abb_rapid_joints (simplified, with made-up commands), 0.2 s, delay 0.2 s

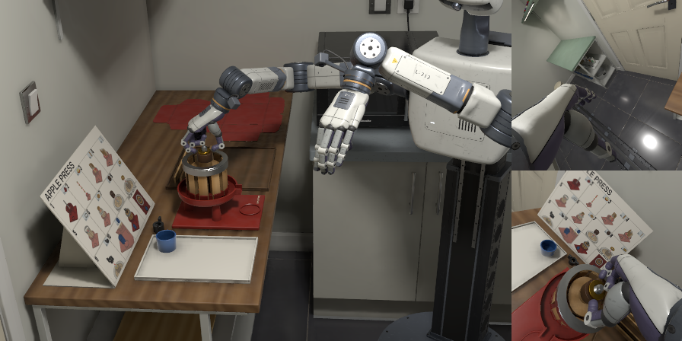R joints -38 70 51 108 53 -78 48, 421 -613 201, 4 4 -100, 71 -71 0, 26, tips 16 18 107, 16 76 108, 6 43 73, -10 41 62, -22 40 56. L joints 102 1 -69 68 59 -98 61, 621 -71 417, 0 0 -100, -100 0 0, 96, tips 15 12 123, 21 -106 124, 4 -106 125, -13 -107 122, -28 -104 102. Torso joints 720. Base. Camera 1753 583 1059, -71 -54 -46, -59 81 -4
T_ROB_R: MoveAbsJ [-38.0,70.3,51.2,107.8,53.5,-77.5,47.9], v10, fine, tool0;
T_ROB_R: g_MoveTo 26.4;
T_ROB_R: Set_thumb [16.2,18.1,106.6];
T_ROB_R: Set_index [16.1,75.8,108.1];
T_ROB_R: Set_middle [6.1,43.3,72.7];
T_ROB_R: Set_ring [-10.2,41.2,61.9];
T_ROB_R: Set_little [-21.9,40.0,55.7];
T_ROB_L: MoveAbsJ [102.4,1.0,-69.1,68.4,59.4,-98.2,60.6], v10, fine, tool0;
T_ROB_L: g_MoveTo 96.0;
T_ROB_L: Set_thumb [15.1,12.0,123.1];
T_ROB_L: Set_index [21.1,-105.7,124.2];
T_ROB_L: Set_middle [4.0,-106.2,125.3];
T_ROB_L: Set_ring [-12.5,-106.9,121.5];
T_ROB_L: Set_little [-28.1,-104.4,102.2];
Set_torso [720.1];
Set_base [0.0,0.0,0.0];

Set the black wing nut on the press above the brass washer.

T_ROB_R: MoveAbsJ [-38.4,72.5,56.0,107.6,56.3,-81.5,46.8], v150, fine, tool0;
T_ROB_R: Set_thumb [16.2,17.5,106.4];
T_ROB_R: Set_index [15.8,75.7,108.1];
T_ROB_R: Set_middle [6.1,43.6,74.1];
T_ROB_R: Set_ring [-10.1,41.1,65.1];
T_ROB_R: Set_little [-21.8,39.5,58.5];
T_ROB_L: MoveAbsJ [102.4,1.0,-69.1,68.3,59.5,-98.2,60.5], v10, fine, tool0;
Set_base [0.1,0.1,0.0];
